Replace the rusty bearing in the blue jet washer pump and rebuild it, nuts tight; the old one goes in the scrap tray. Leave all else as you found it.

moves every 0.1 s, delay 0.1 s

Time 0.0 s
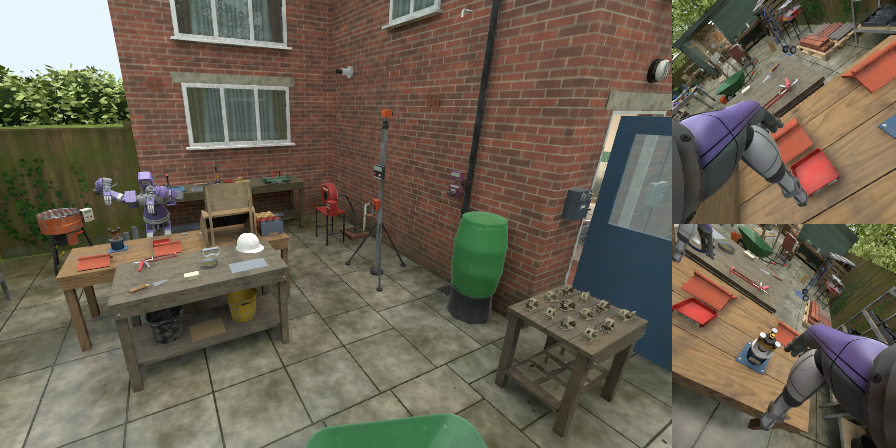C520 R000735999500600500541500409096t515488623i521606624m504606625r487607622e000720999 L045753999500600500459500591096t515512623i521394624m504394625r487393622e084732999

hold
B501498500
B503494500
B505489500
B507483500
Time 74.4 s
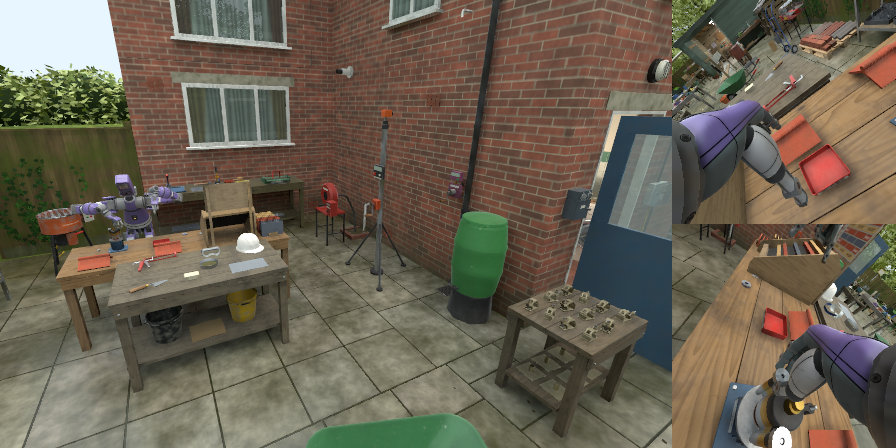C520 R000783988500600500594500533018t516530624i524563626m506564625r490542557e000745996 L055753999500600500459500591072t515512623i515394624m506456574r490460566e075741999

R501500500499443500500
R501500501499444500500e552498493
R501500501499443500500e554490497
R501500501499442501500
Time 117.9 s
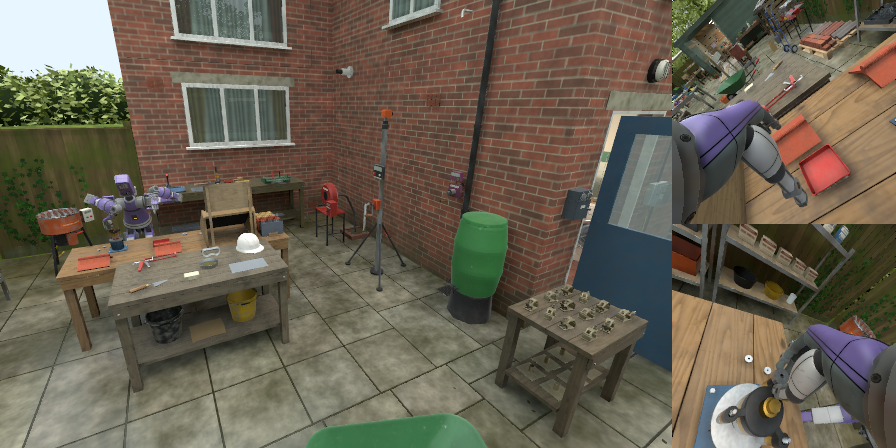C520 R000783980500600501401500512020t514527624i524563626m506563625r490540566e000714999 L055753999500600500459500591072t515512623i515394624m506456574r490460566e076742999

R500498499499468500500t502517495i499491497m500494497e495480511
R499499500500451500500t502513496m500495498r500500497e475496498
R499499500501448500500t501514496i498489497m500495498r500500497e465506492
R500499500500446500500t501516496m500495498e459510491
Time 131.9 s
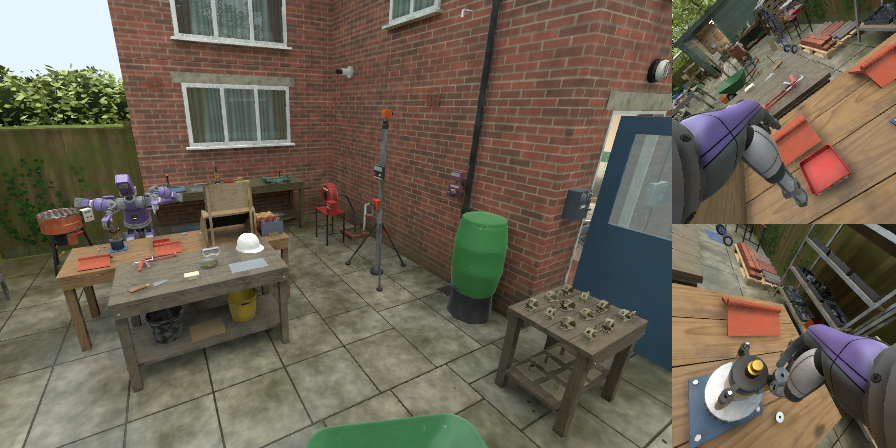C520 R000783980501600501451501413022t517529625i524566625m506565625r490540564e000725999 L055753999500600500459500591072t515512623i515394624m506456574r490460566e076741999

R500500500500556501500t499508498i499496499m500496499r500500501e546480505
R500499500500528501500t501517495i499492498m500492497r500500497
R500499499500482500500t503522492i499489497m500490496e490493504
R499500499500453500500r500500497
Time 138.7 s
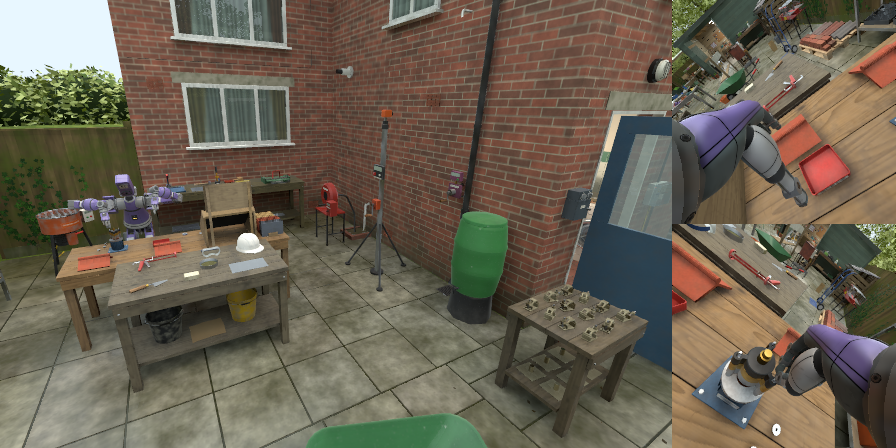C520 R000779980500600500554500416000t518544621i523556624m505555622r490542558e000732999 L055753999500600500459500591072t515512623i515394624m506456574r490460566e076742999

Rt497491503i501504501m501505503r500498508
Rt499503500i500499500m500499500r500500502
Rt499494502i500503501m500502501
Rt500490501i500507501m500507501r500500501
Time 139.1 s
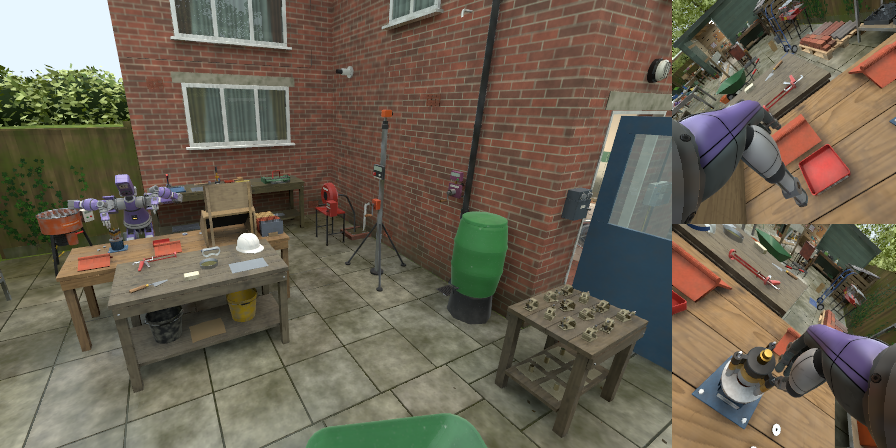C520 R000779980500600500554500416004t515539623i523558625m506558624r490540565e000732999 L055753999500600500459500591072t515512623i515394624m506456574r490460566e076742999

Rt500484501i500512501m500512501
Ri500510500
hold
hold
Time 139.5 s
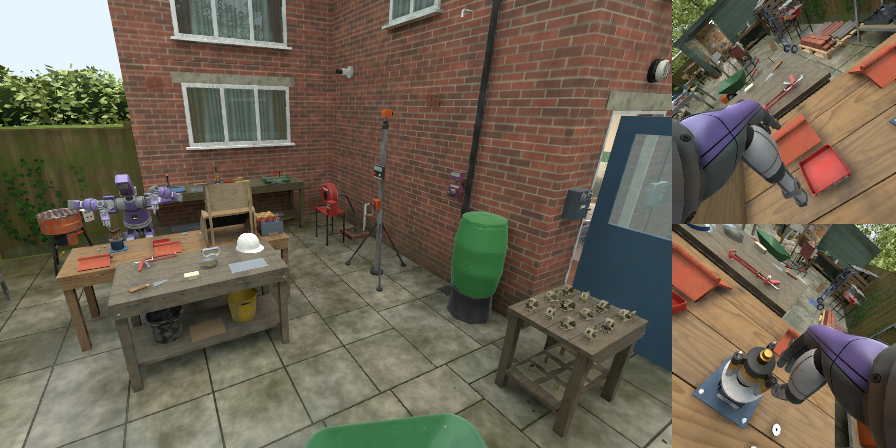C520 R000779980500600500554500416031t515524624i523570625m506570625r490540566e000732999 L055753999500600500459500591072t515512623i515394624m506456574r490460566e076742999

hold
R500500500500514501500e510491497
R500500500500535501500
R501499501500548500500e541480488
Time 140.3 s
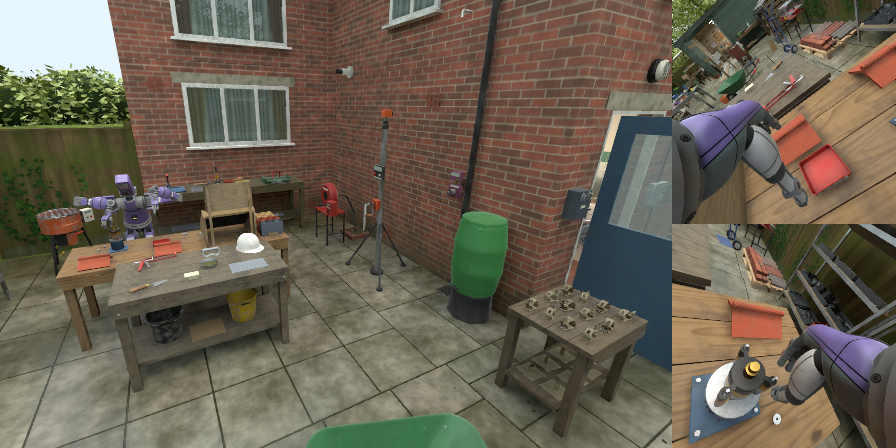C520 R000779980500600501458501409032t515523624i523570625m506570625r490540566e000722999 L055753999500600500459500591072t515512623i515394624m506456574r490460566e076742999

R501500500500553501500e545485502
R500499500499553501500e541484506
R500500500500553501500e537485508
R500500500500547500500e528490507
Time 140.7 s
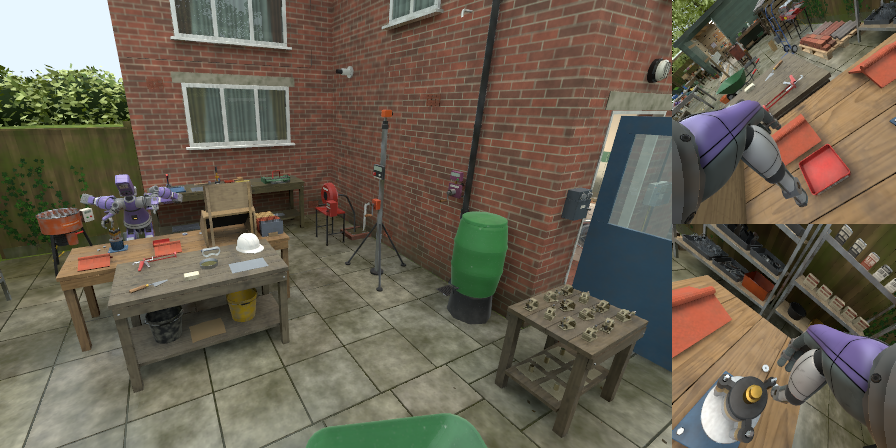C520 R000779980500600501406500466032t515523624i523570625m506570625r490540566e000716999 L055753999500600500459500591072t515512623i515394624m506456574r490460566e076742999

R500499500500540500500
R500500501500534500500e518493506
R500501500500525500500e519482513
R500499499499513500500
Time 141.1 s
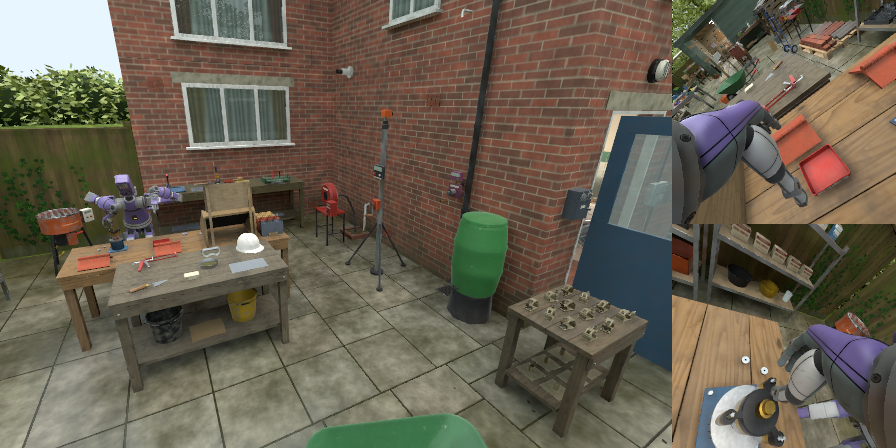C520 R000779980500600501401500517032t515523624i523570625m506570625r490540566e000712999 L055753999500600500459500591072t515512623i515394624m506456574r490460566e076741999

hold
hold
hold
hold
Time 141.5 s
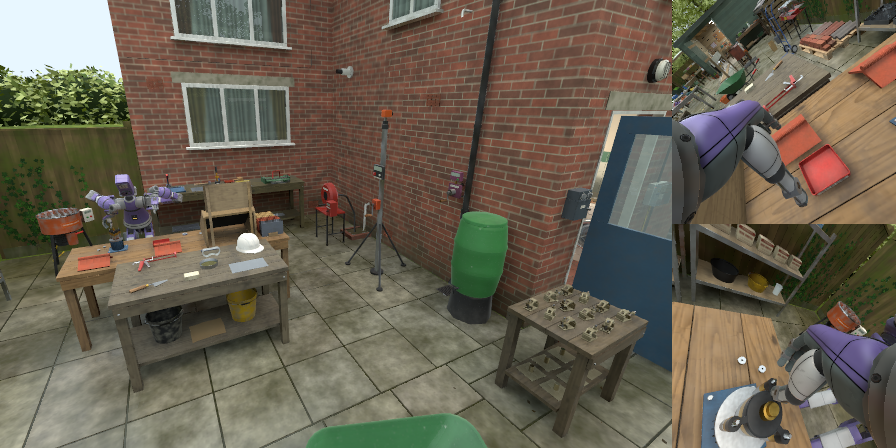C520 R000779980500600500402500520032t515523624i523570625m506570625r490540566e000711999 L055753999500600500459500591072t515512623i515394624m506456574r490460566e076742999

hold
hold
hold
hold
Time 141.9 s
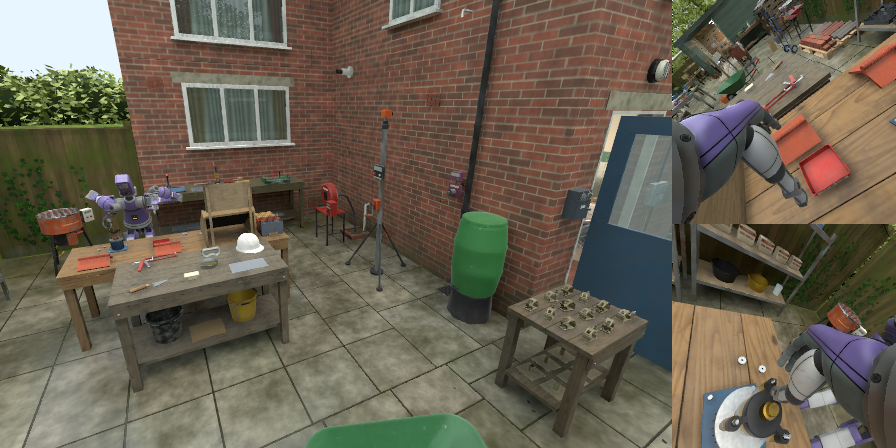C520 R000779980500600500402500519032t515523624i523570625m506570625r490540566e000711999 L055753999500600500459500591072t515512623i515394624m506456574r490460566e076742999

hold
hold
hold
hold
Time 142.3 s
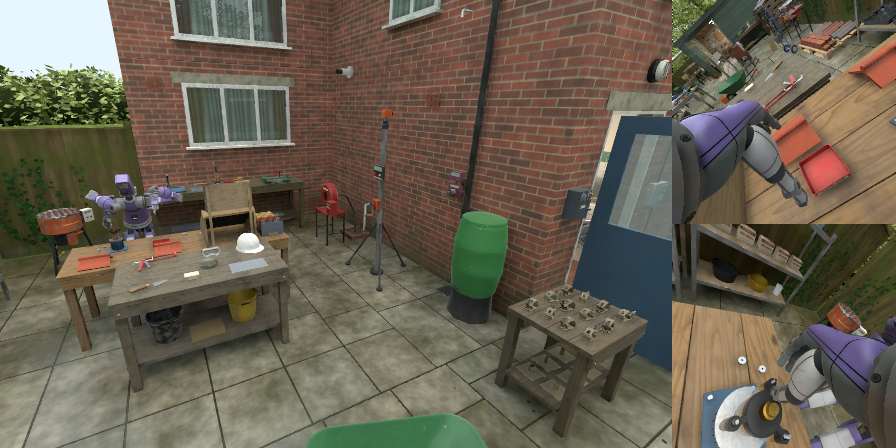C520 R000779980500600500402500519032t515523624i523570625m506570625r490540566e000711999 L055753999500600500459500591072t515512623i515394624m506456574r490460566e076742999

hold
hold
hold
hold
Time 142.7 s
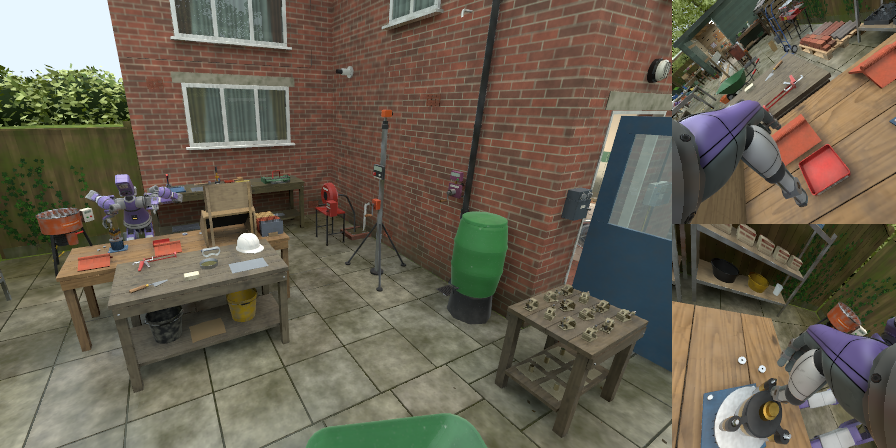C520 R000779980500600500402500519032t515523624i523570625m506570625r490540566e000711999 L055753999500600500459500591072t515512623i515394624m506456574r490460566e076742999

hold
hold
hold
hold
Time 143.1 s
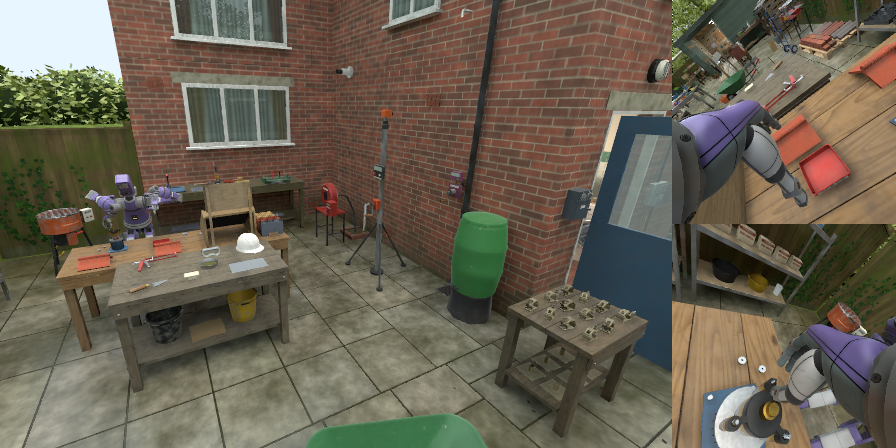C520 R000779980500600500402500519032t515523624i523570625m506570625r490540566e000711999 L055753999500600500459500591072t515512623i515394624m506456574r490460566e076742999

hold
hold
hold
hold
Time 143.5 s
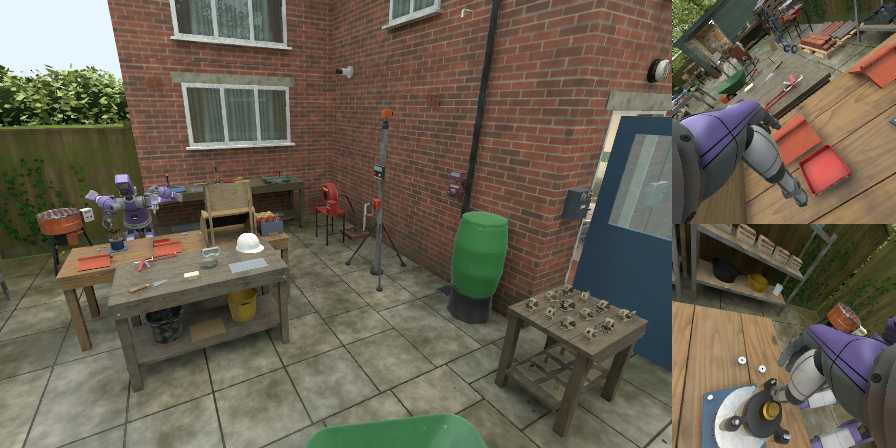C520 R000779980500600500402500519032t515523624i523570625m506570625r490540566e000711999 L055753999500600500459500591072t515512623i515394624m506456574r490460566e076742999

hold
hold
hold
hold
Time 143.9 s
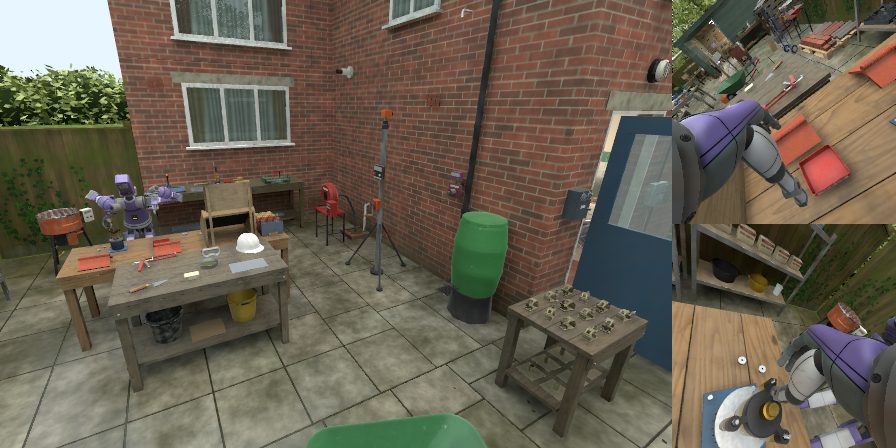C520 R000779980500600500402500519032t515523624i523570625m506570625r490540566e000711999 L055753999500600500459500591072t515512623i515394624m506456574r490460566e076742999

hold
hold
hold
hold
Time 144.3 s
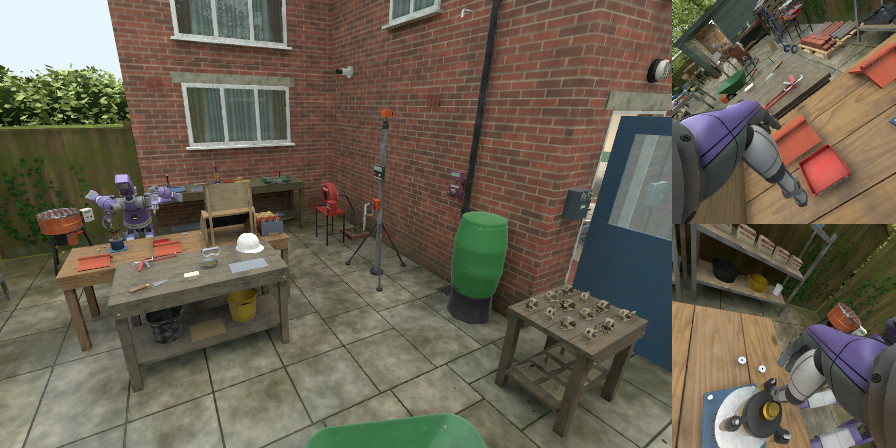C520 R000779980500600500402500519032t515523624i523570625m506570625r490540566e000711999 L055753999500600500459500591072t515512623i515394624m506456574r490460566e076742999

hold
hold
hold
hold
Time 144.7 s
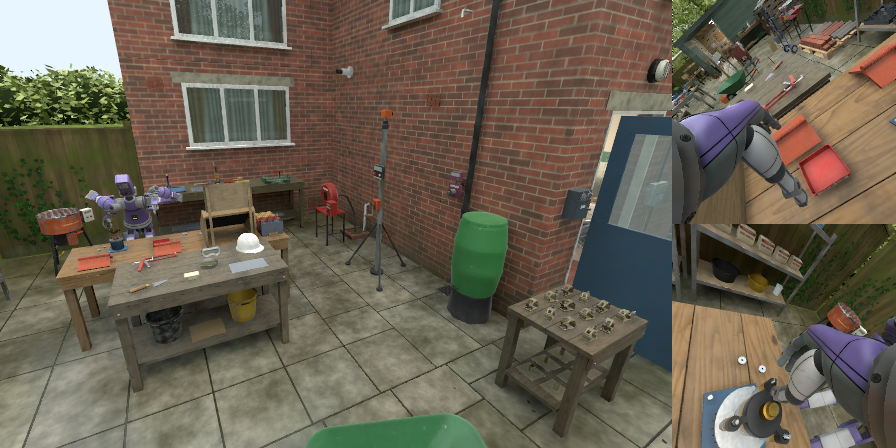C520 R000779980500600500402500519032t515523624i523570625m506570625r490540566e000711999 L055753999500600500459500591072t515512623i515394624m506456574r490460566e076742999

hold
hold
hold
hold
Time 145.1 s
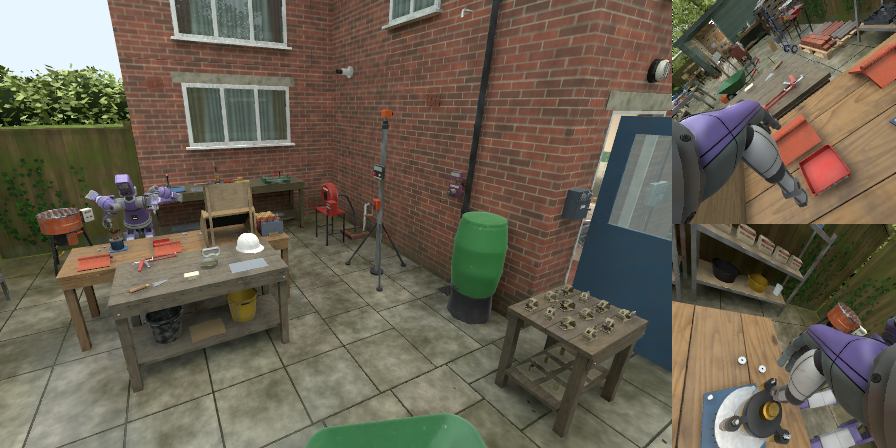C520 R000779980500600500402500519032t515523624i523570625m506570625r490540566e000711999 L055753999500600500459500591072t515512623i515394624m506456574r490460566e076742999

hold
hold
hold
hold
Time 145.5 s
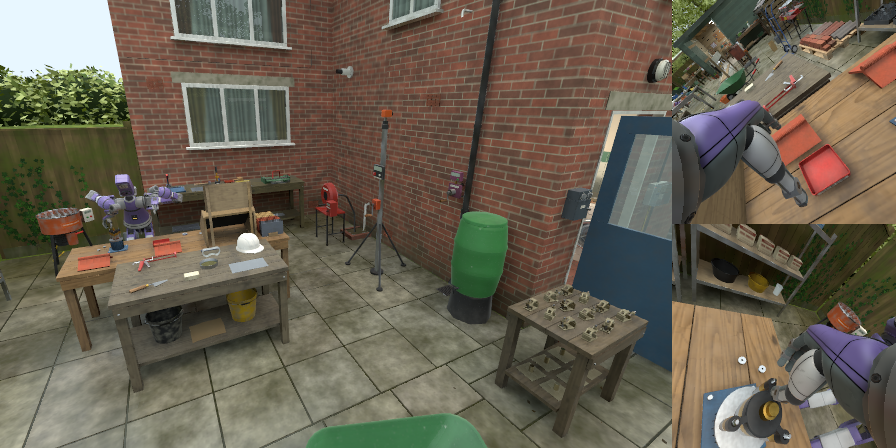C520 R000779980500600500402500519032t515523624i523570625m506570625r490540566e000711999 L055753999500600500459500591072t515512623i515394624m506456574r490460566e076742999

hold
hold
hold
hold
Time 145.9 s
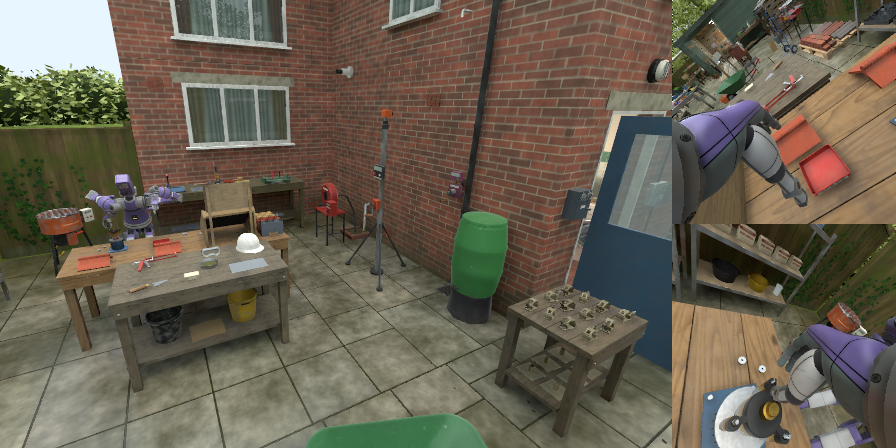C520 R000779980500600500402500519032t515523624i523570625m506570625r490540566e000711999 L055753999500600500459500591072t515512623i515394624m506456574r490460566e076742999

hold
hold
hold
hold
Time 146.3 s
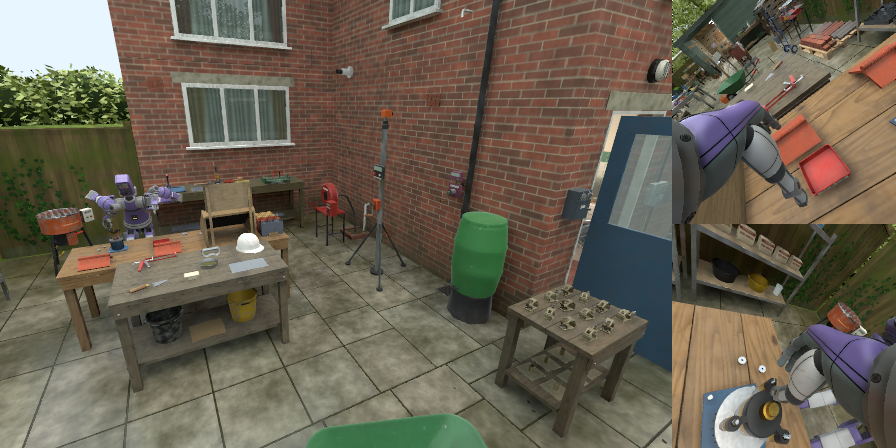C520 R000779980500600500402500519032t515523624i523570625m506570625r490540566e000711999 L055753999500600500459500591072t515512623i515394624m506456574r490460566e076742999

hold
hold
hold
hold
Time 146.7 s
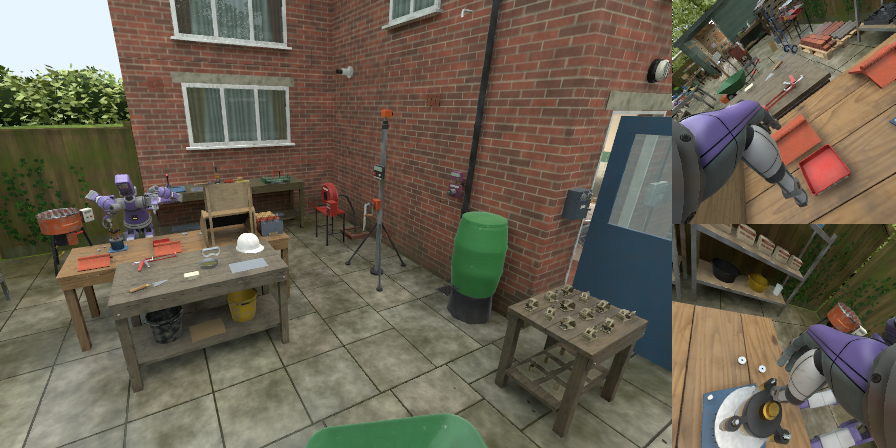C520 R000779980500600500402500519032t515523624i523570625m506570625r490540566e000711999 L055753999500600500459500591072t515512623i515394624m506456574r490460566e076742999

hold
hold
hold
hold
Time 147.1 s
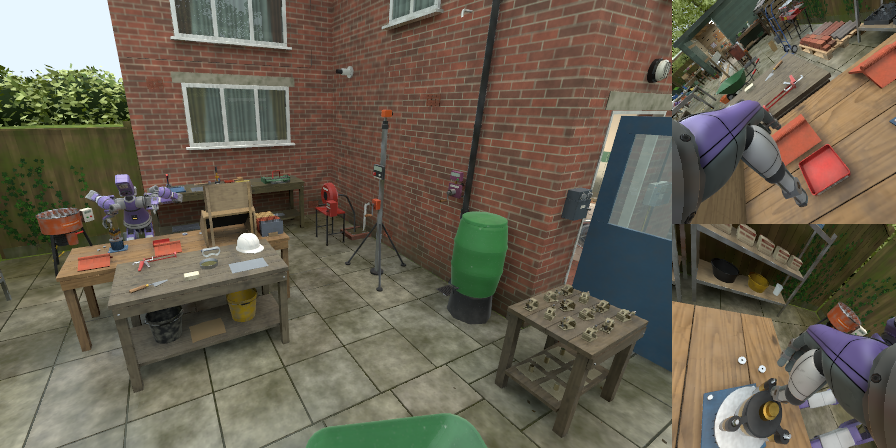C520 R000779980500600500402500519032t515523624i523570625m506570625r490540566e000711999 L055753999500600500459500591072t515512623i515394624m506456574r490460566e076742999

hold
hold
hold
hold
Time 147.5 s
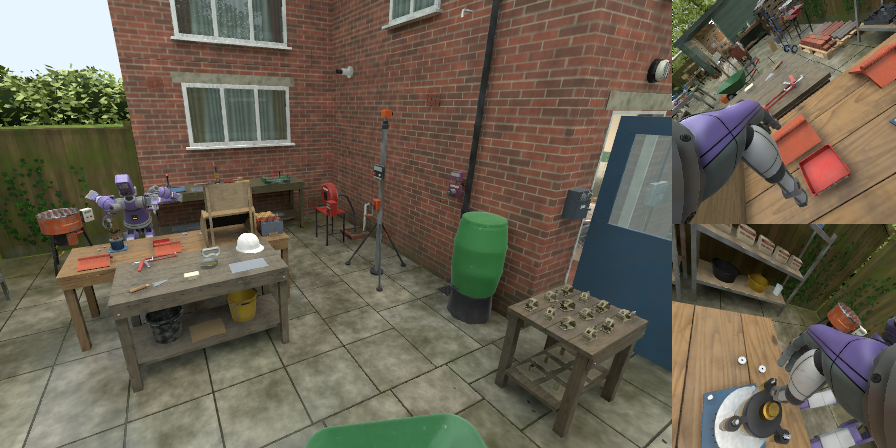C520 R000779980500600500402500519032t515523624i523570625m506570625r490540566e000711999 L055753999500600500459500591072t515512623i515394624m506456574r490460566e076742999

hold
hold
hold
hold
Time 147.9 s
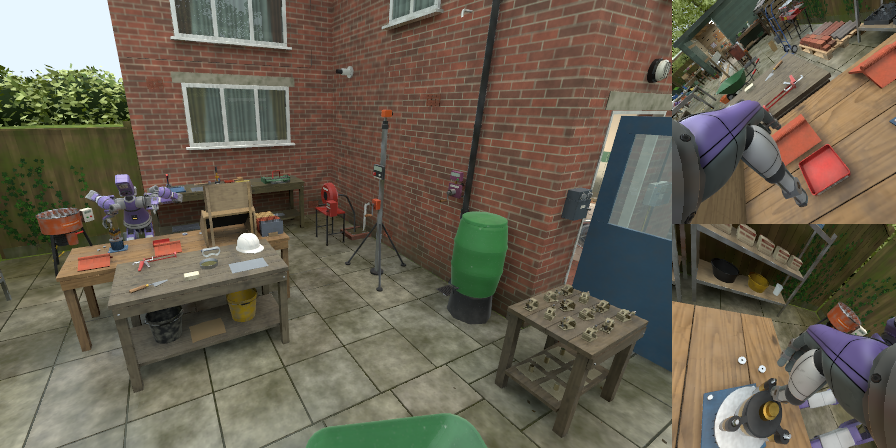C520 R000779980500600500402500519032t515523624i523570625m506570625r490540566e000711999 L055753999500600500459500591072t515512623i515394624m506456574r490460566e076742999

hold
hold
hold
hold
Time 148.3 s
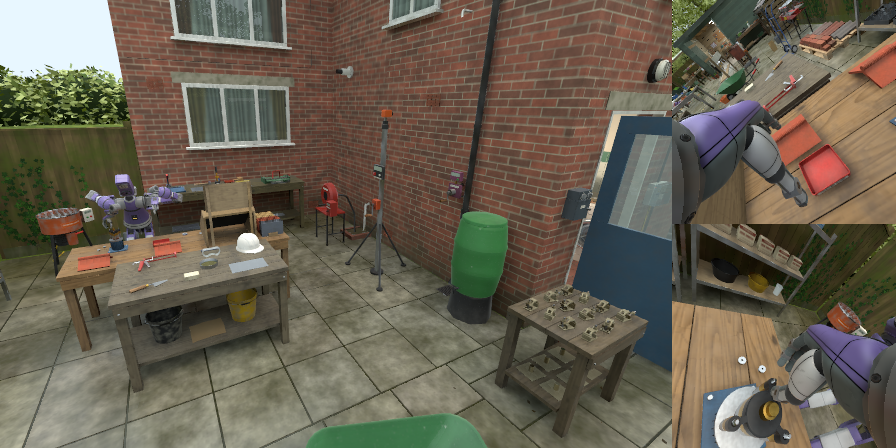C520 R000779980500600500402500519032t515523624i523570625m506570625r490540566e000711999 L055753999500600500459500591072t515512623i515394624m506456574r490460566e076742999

hold
hold
hold
hold
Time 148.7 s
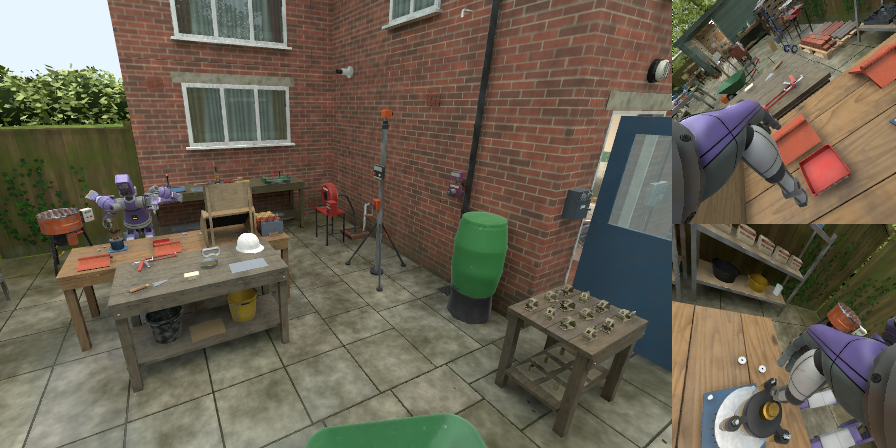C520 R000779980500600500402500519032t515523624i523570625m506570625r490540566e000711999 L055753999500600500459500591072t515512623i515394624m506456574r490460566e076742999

R499490501500498500500
R496481502500493500500
R488479505500478500500e481481510
R480484507501463500500e467479512
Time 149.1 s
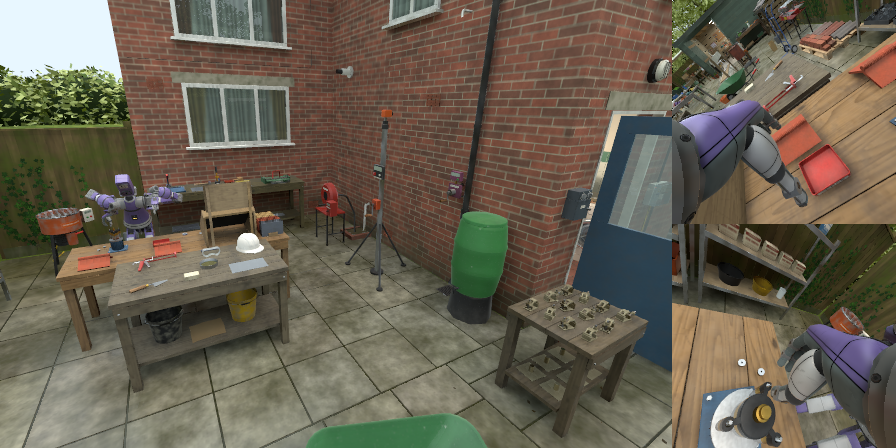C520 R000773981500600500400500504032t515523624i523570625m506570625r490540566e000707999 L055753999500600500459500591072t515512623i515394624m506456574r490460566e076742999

R476488509501456500500e453489506
R475491509500455500500e444505498
R475492509500455500500e440516496
R476493509500454500500e438523498
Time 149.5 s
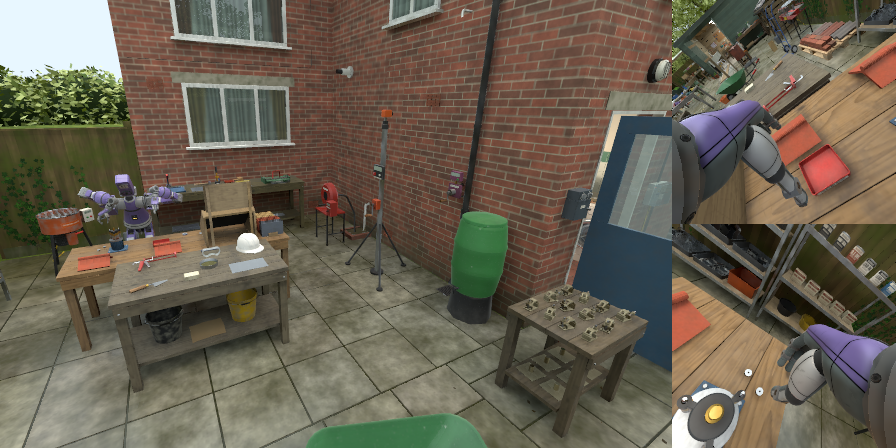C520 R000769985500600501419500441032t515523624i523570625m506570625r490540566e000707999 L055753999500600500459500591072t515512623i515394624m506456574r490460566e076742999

R478493508500459500500e443528500
R481494507500466500500e452529502
R489497504500480501500e473518502
hold
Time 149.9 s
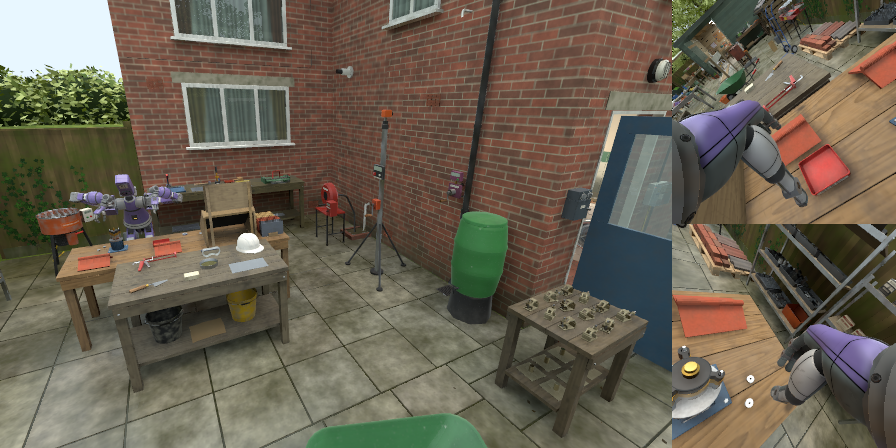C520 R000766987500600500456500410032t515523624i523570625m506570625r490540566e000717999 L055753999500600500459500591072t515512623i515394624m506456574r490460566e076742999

R501500500
hold
hold
hold
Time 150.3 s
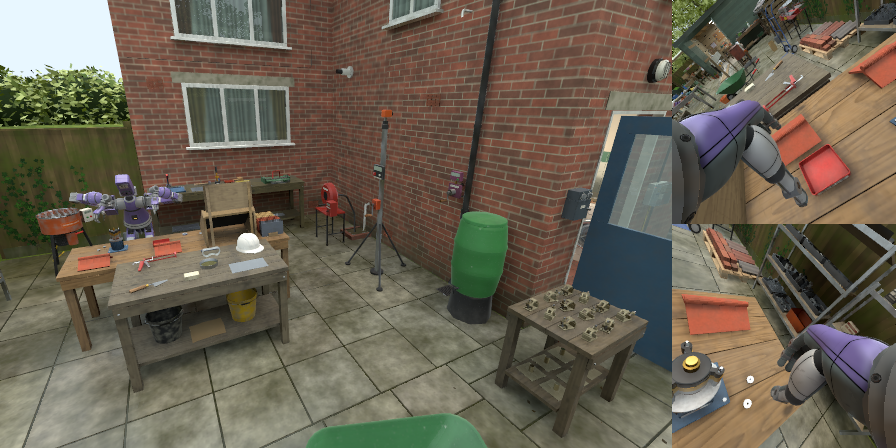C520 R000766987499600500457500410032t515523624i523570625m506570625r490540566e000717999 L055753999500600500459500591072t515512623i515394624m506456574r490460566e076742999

B499501500
B497503500
B494507500
B491511500
B488514500
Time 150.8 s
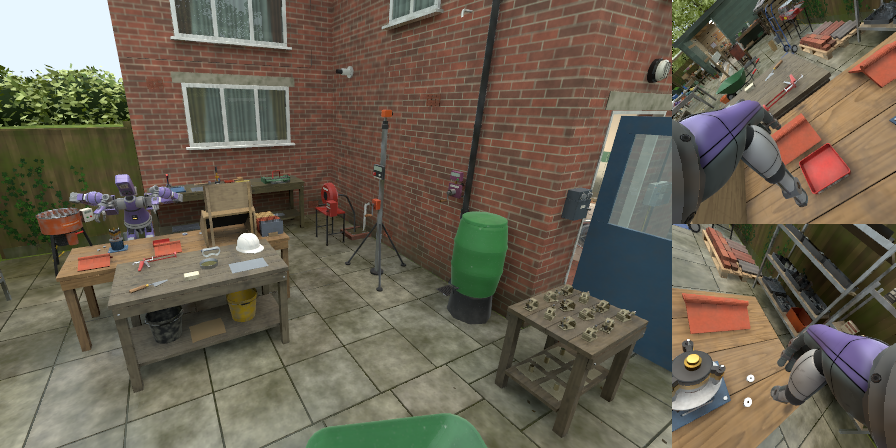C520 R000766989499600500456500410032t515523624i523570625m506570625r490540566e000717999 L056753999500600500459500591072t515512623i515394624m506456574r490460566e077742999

B485517500
B482520500
B480522500
B478526500
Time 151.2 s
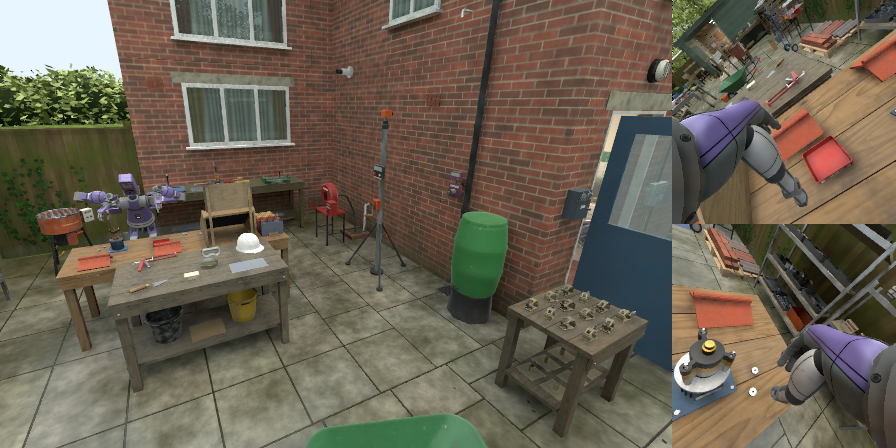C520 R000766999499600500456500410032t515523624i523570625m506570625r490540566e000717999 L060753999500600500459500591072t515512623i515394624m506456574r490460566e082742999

B476529500
B473531500
B470533501
B469534501
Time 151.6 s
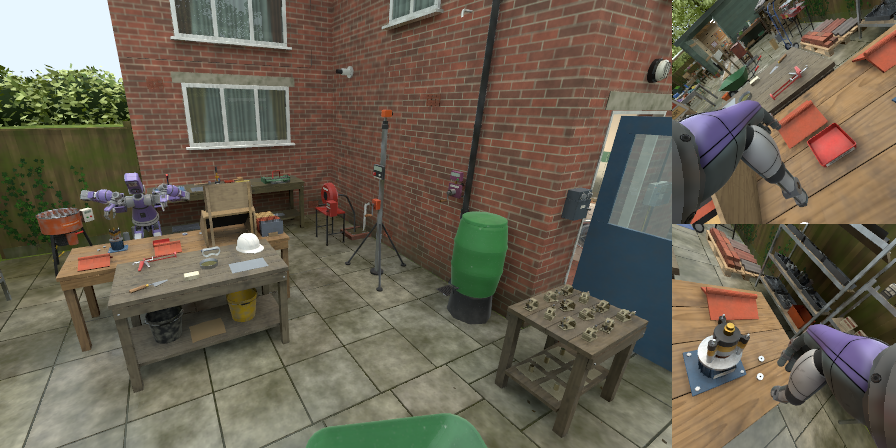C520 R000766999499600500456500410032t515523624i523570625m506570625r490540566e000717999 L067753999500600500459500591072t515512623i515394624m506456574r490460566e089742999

B469536500
B467538500
B466539500
B465539500
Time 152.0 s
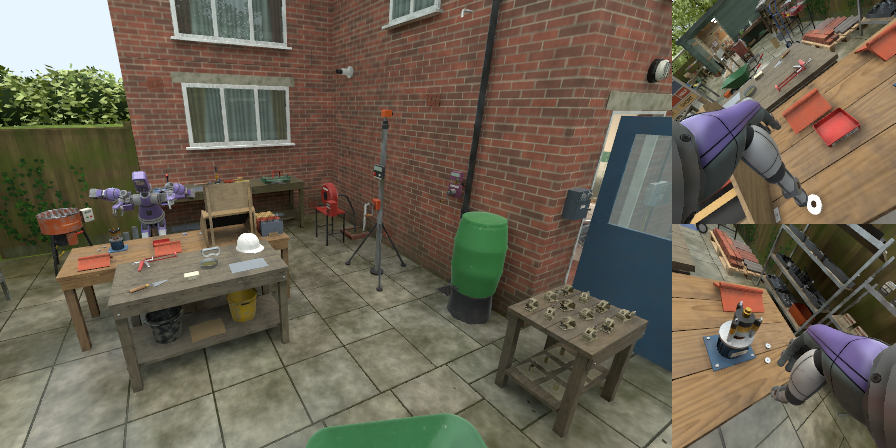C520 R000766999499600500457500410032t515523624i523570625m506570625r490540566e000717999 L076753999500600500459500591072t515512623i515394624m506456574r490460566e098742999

B465540500
B465540500
B466540500
B467538500
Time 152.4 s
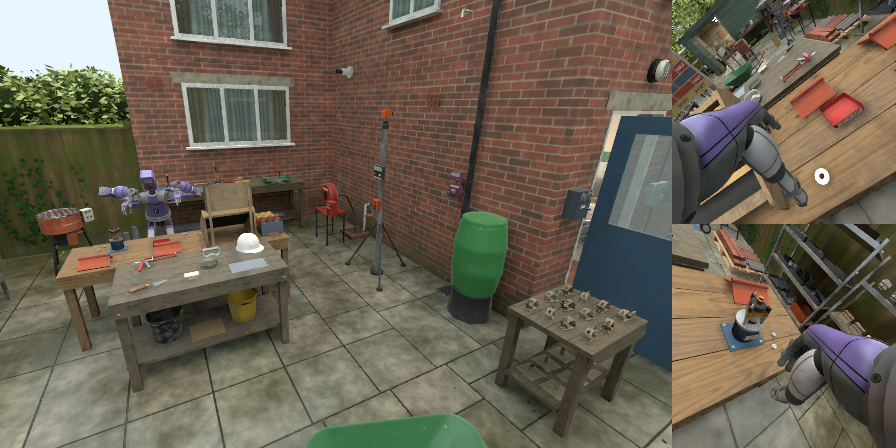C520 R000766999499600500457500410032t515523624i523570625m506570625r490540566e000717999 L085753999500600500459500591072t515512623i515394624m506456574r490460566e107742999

B467537500
B468536500
B469535501
B471533501
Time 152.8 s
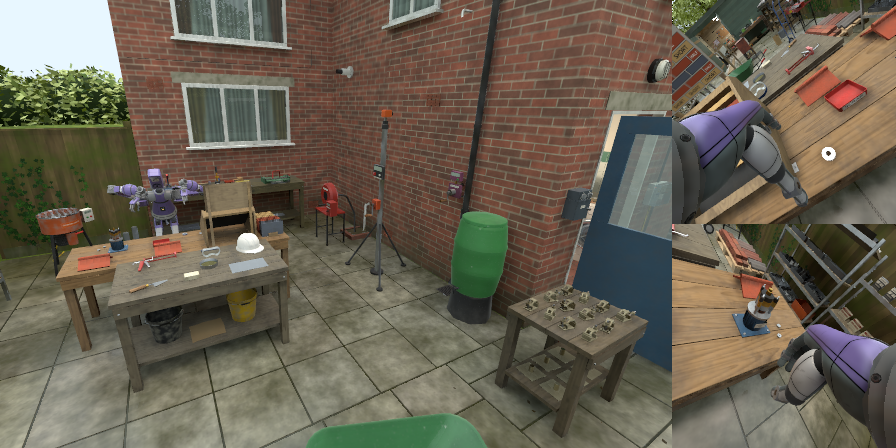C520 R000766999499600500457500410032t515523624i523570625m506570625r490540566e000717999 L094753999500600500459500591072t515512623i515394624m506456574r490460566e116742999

B473531500
B476528500
B478526500
B479523500
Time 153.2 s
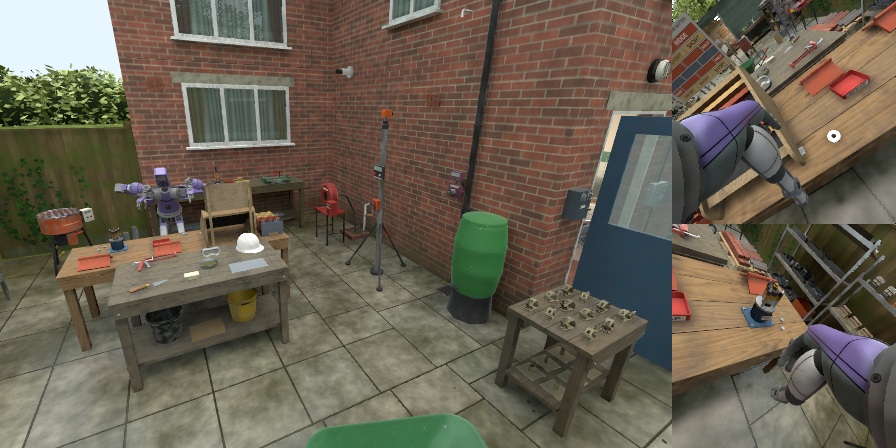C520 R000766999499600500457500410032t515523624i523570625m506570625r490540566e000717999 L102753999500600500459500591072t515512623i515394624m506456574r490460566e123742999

B482520500
B485517500
B488514500
B491510500
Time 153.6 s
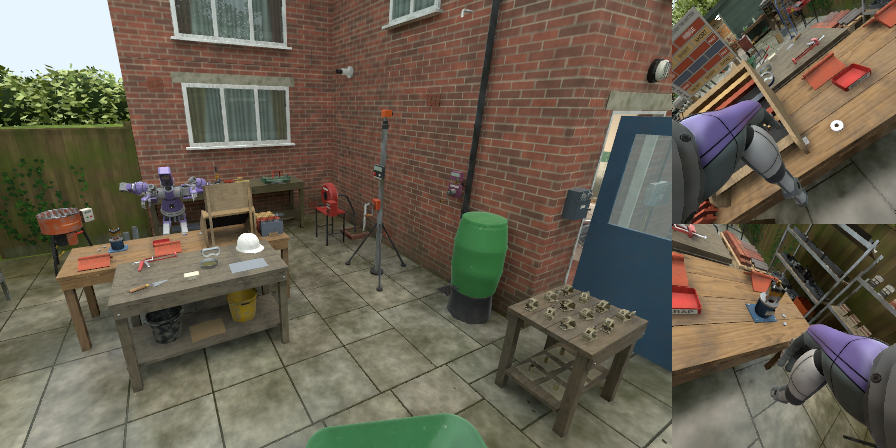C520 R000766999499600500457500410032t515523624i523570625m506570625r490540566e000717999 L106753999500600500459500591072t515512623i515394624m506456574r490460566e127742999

B494507500
B497504500
hold
B500501500
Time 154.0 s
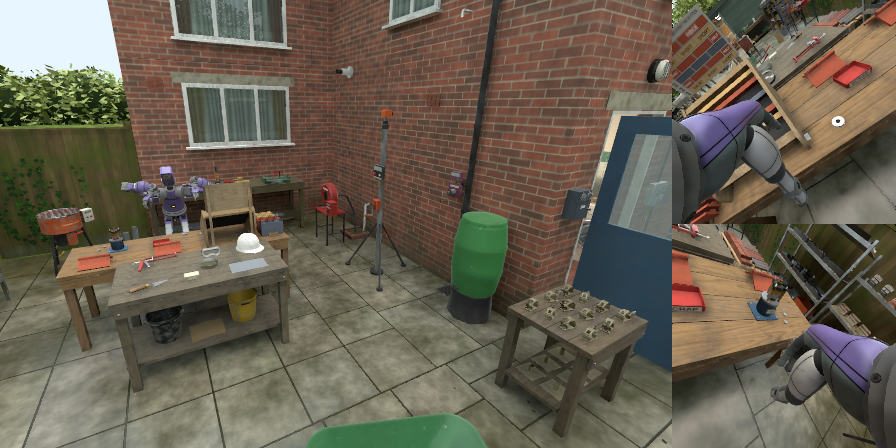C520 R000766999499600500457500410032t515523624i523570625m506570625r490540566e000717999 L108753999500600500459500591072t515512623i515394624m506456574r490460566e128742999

B500502500
B500503500
B500504500
B500505500
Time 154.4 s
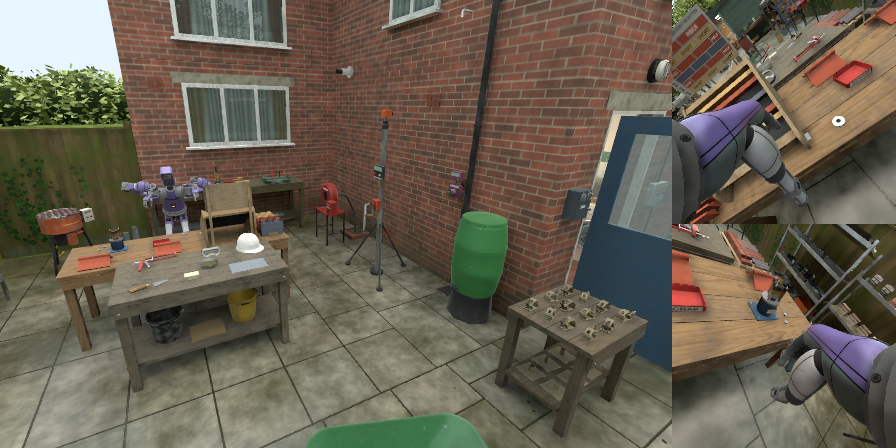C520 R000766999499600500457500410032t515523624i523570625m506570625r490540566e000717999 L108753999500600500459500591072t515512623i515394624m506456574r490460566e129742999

B499507500
B499508500
B500508500
B500509501
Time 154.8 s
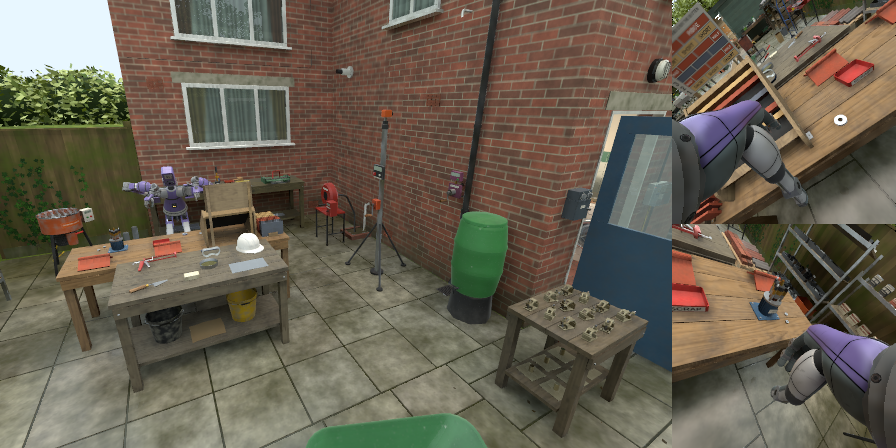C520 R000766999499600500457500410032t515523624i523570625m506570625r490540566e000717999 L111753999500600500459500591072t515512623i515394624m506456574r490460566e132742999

B500510501
B500511500
B500513500
B500514500
